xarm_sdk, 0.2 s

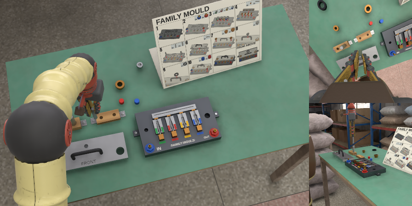R 445 -278 205, 1 2 -100, -66 -75 -2, 11. Base. Camera -99 -149 1433, 33 -23 -91, -56 -83 1
arm.set_servo_cartesian([445.4, -278.0, 205.0, -179.0, 0.3, -41.5])
arm.set_gripper_position(73)
base.move(0.0, 0.0, 0.0)

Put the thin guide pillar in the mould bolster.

arm.set_servo_cartesian([408.0, -328.3, 204.2, -180.0, 0.2, -33.7])
arm.set_gripper_position(43)
